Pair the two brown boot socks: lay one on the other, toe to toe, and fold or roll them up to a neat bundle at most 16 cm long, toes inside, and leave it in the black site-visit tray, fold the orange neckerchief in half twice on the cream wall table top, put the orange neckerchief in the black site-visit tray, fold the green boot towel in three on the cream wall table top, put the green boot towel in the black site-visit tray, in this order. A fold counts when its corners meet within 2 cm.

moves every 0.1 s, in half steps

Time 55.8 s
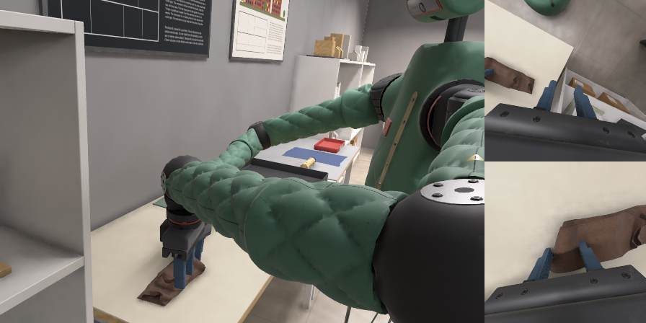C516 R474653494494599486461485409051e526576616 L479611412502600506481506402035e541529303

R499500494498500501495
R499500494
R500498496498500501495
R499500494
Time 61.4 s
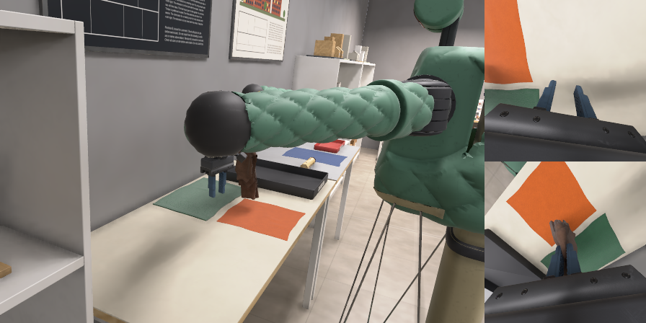C516 R512591600500600500423500436008e599545690 L487611532504600504439506421035e494529405

hold
hold
hold
hold
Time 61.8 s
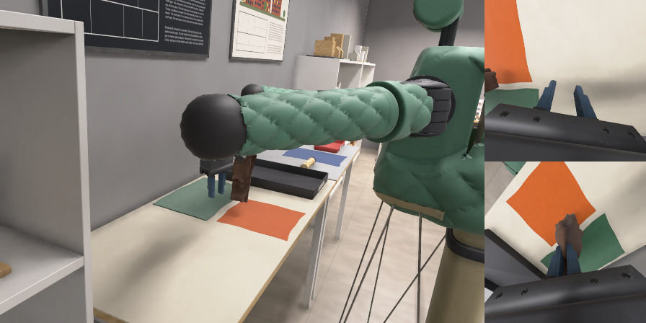C516 R512591600500600500423501436008e600545691 L487611532504600504439506421035e493529406

hold
hold
R502498499
hold
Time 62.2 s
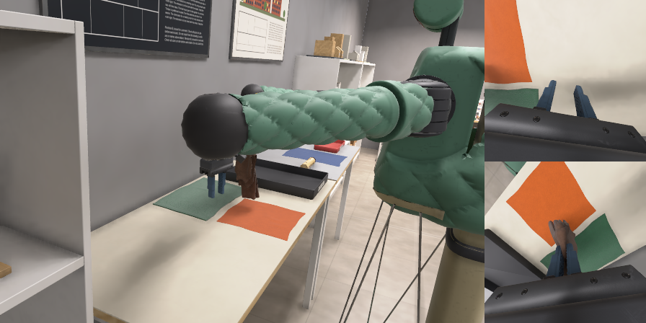C516 R512591600500600500423501436008e599545690 L487611531504600504439506421035e493529405

L504496503
hold
hold
hold
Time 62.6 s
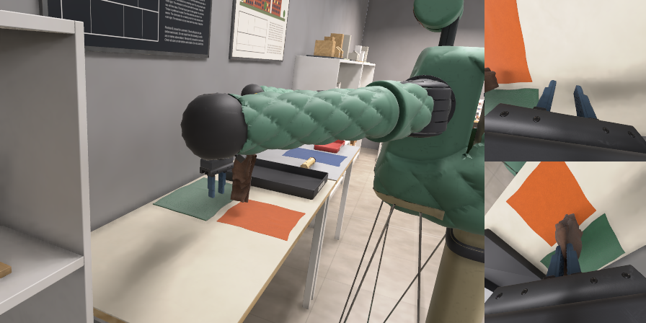C516 R512591600500600500423500436008e599545691 L487611531504600504439506421035e493529406

hold
hold
hold
hold
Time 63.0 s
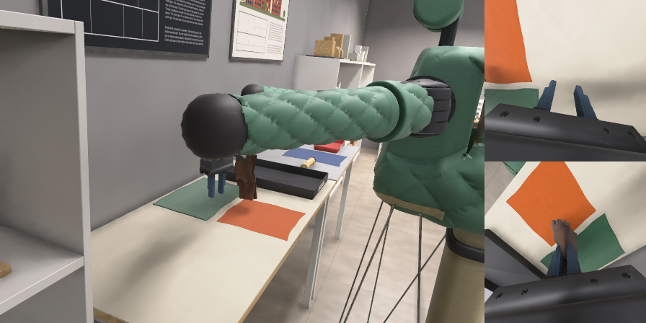C516 R512591600500600500423501436008e599545690 L487611531504600504439506421035e493529406

hold
hold
hold
hold
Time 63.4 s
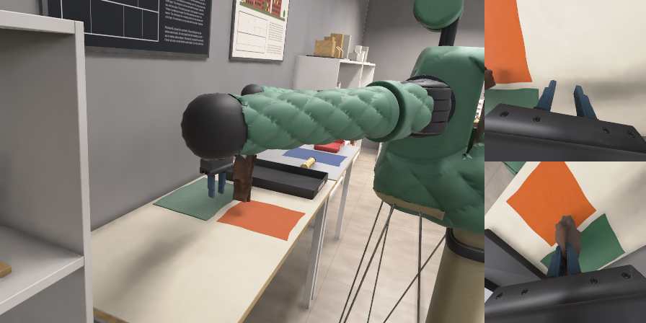C516 R512591600500600500423501436008e599545690 L487611531504600504439506421035e493529406

hold
hold
hold
hold
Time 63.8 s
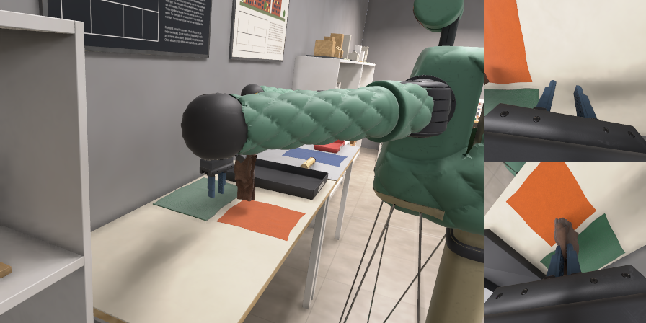C516 R512591600500600500423501436008e599545690 L487611531504600504439506421035e493529406

hold
hold
hold
hold
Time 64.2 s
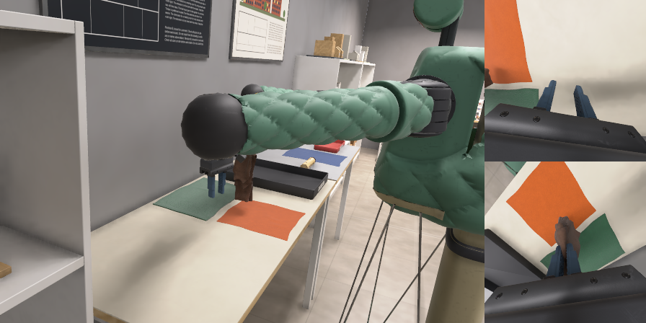C516 R512591600500600500423501436008e599545690 L487611531504600504439506421035e493529406

hold
hold
hold
hold
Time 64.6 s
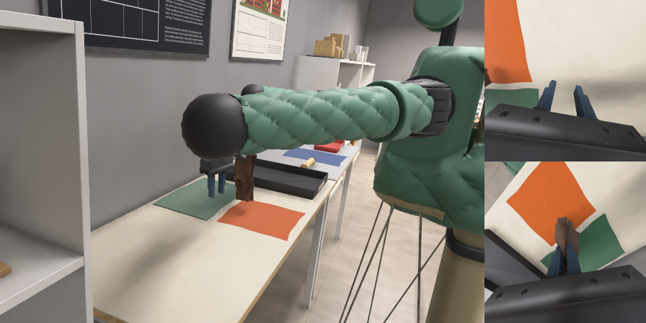C516 R512591600500600500423501436008e599545690 L487611531504600504439506421035e493529406

hold
hold
hold
hold
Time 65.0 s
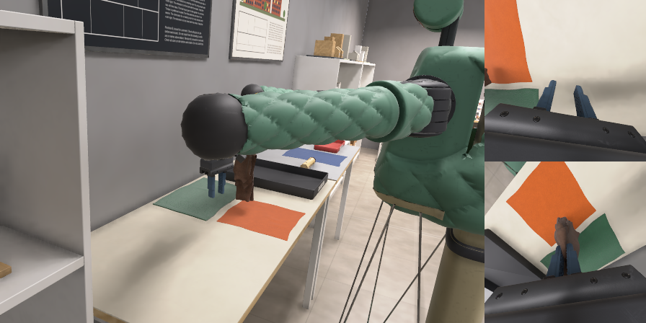C516 R512591600500600500423501436008e599545690 L487611531504600504439506421035e493529406

hold
hold
hold
hold
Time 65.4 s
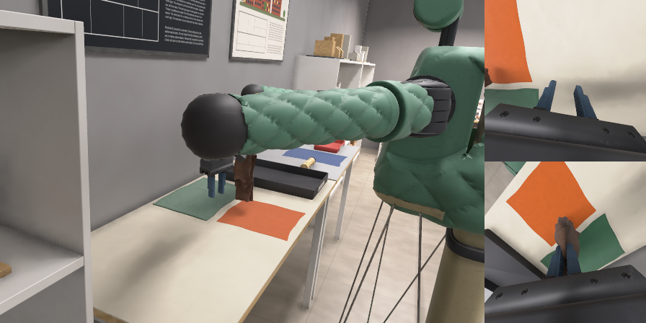C516 R512591600500600500423501436008e599545690 L487611531504600504439506421035e493529406

hold
hold
hold
hold
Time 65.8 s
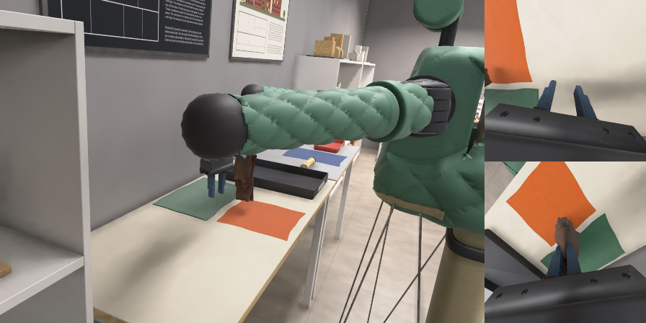C516 R512591600500600500423501436008e599545690 L487611531504600504439506421035e493529406

R507496533500510500500
R509496566500518500500
R512496592500524500500
R514496600500528500500
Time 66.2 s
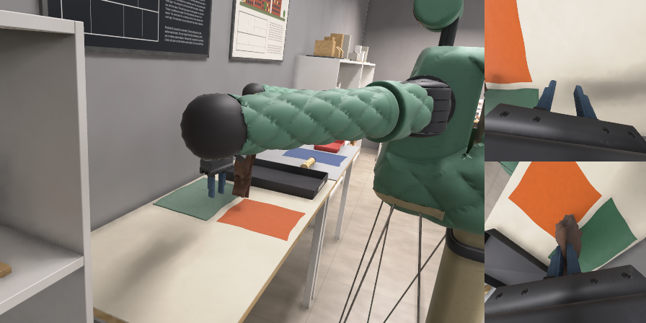C516 R513591615501600500415501447008e608545695 L487611531504600504439506421035e493529406

R515496604500530500500e559496531
R514496602501528502500e558492530
R513496601501528502500e556494526
R513496601500528500500e551498522
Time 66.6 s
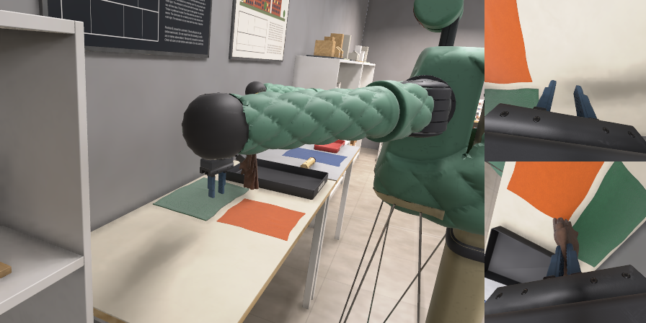C516 R516590637500600500406500467008e622543703 L487611531504600504439506421035e493529405

R513496601500528500500e546498518
R513498601500528500500e543500515
R513496601500526500500e540494514
R512496596503526501500
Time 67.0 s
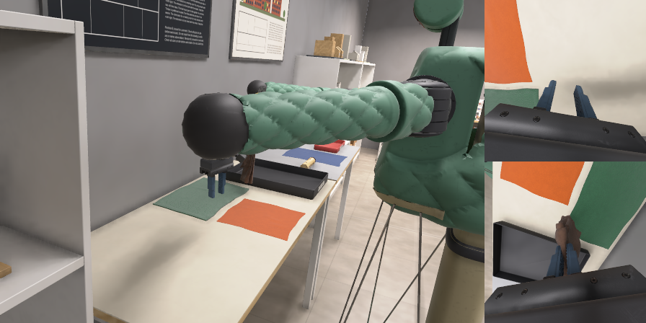C516 R518590659500600500401500486008e634541707 L487611531504600504439506421035e493529405

R511494594503526501500
R514498595500526500500
R513496593500526500500
R511496590501526502500
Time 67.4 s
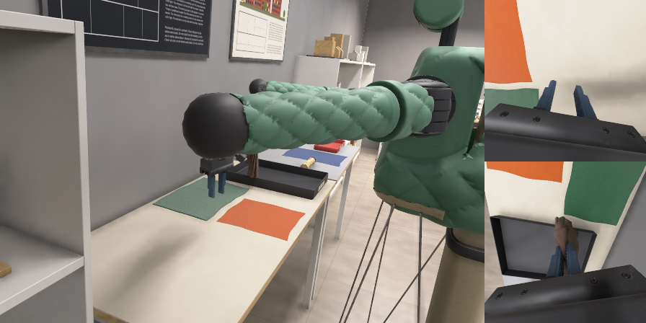C516 R521590679500600500400500505008e643541709 L487611531504600504439506421035e493529405

R511496590501526502500e516494505
R511496590500524500500e514492504
R509494586500524500500
R513498584502524499500
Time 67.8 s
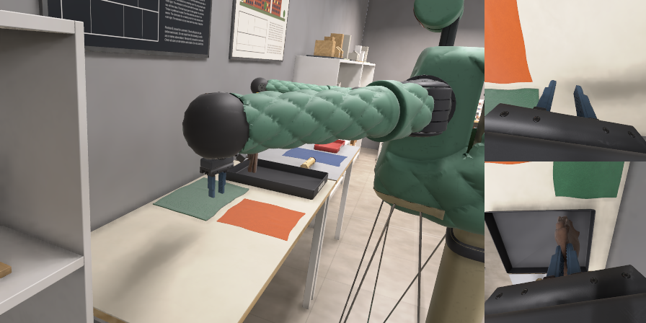C516 R523590698500600500403500524008e649539711 L487611532504600504439506421035e493529405

R513498584503522501500
R509498582501522502500
R510500579500518500500
R511504577500514500500e490498499
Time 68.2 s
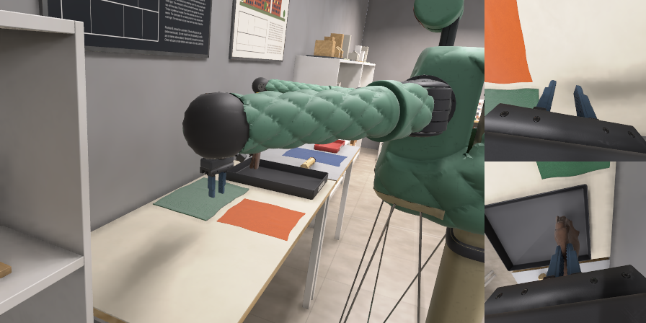C516 R525591716500600500407501537008e652539711 L487611532504600504439506421035e493529405

R510508575501510502500
R510512575503506501500
R508516571
R508516569500502500500
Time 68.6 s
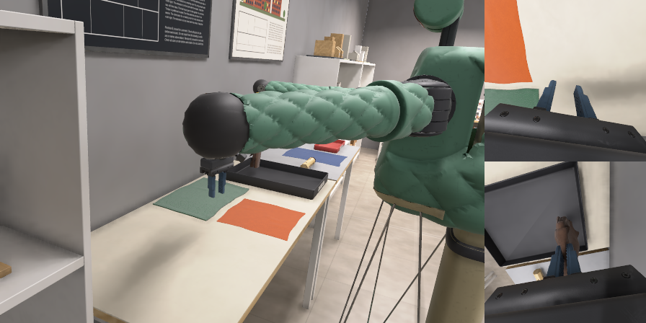C516 R527594732500600500409500541008e653539711 L487611532504600504439506421035e493529405

R508516564
R511518560e475504496
R517522550
R524524539
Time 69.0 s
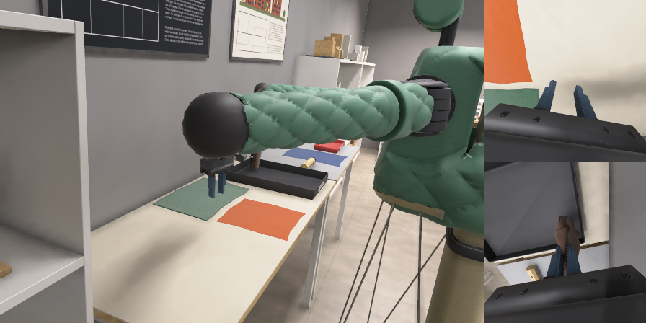C516 R529599745500600500409500541008e652540711 L487611532504600504439506421035e493529405

R536532519
R544538501503500501500
R545540486502500503500
R546540479502500503500
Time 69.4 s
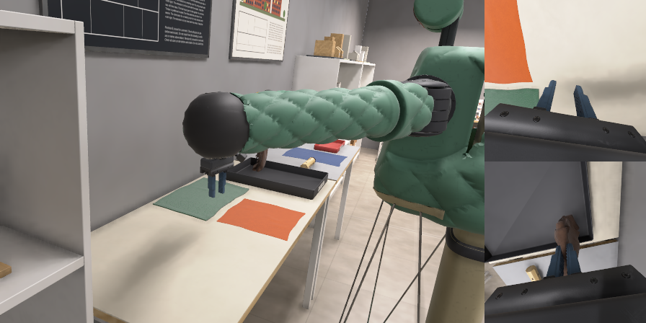C516 R538608745499600501409499541008e661542712 L487611532504600504439506421035e493529405

R545540477503500505500
R545544477501500506500
R546544479502502508500e537510500
R545544477502502508500
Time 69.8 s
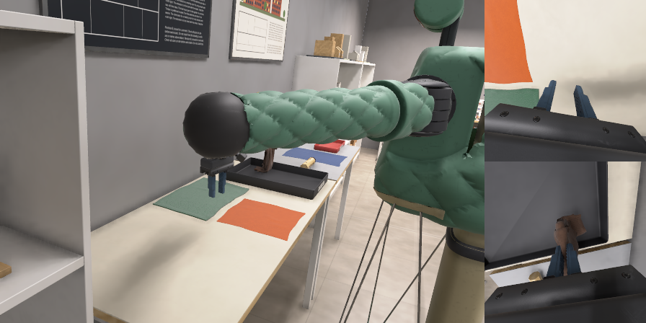C516 R548618740494600503409494541008e673544712 L487611532504600504439506421035e493529405

R546542479504500507500
R545542477504500507500
R545540477502500508500
R547540478502500508500
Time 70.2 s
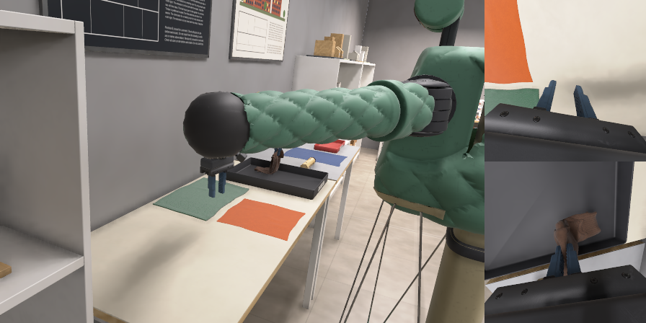C516 R557628736489599505409488540008e685545711 L487611532504600504439506421035e493529406

R549536477502500508500
R549536477502500508500
R549532477504500507500
R546528476504500507500
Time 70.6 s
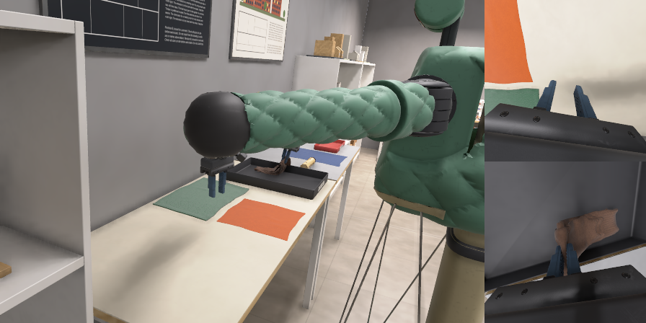C516 R568636732484598508410482540008e696545709 L487611532504600504439506421035e493529406

R547526478502502508500
R547526478501502506500
R543522478503500505500
R541522479503500505500
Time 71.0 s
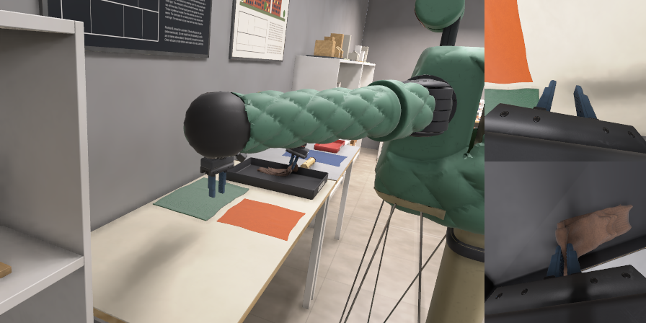C516 R577642727479597510411477540008e706543707 L487611532504600504439506421035e493529406

R538520481501500506500
R534518483501500506500
R522508490
hold
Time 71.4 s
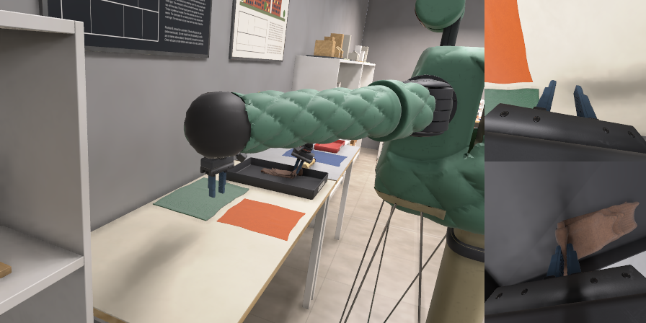C516 R583646725476597510412474540008e712542706 L487611532504600504439506421035e493529406

R501496497
hold
hold
R488480502495500487500e457510510
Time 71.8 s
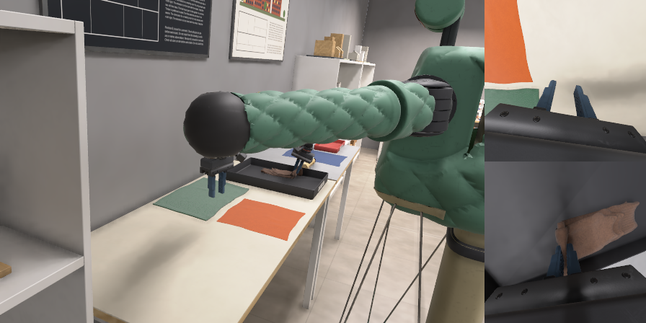C516 R583646725478597510412476540008e712542706 L487611532504600504439506421035e493529406

R473464508490500474500e429514517
R463456512489500467500
R461458512488500466500
R457464513487498468500
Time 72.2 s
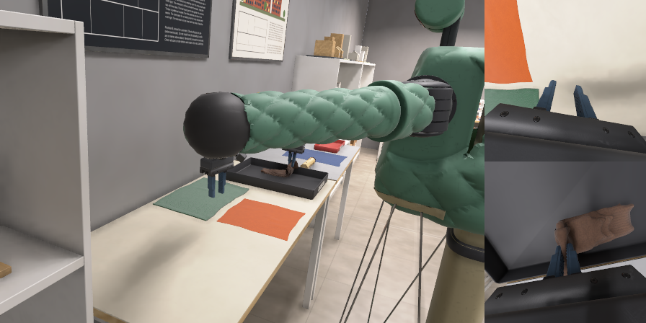C516 R575638728501600500409500541008e697544709 L487611532504600504439506421035e493529406

R453470515488498470500
R447478516489496472500
R445488517491496475500
R445498517493496479500
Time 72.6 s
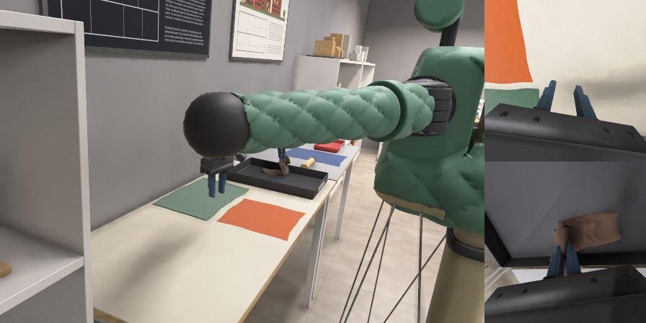C516 R563635732520598492410522537008e676549711 L487611532504600504439506421035e493529406

R448508518495496482500
R450516517494496485500e388522487
R451522516494498485500
R454528516496500484500
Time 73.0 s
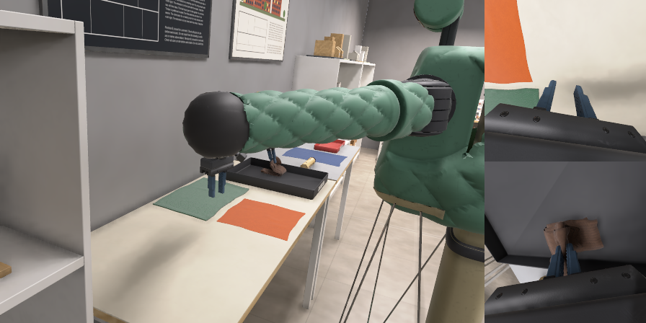C516 R552640737532594487412534534008e655553709 L487611532504600504439506421035e493529406

R456530515497500486500
R463526512498500488500
R474520507500500491500
R489510504500500496500
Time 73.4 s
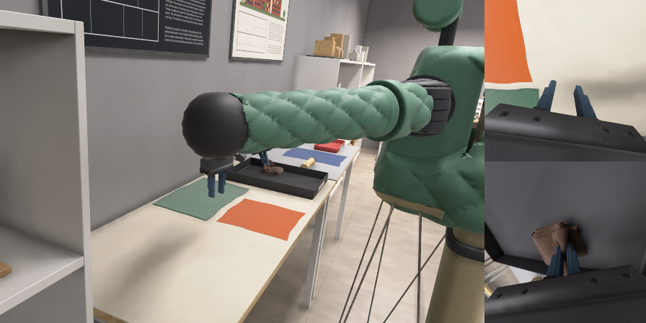C516 R545646739539591485416542533008e639558704 L487611532504600504439506421035e493529406

R498500501
R502496499
hold
hold
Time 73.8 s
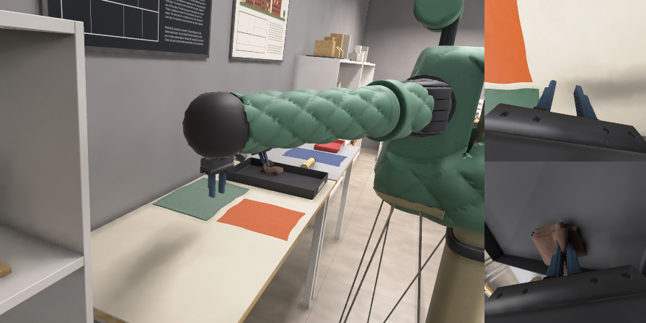C516 R545646739539591485416542533008e637558704 L487611532504600504439506421035e493529405

hold
R502498499500498500537
hold
hold
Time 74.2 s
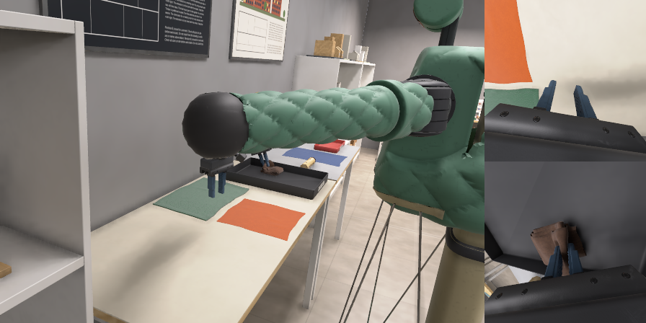C516 R545646740539591485415542532022e637558704 L487611532504600504439506421035e493529405

hold
hold
R501496497
R495488498
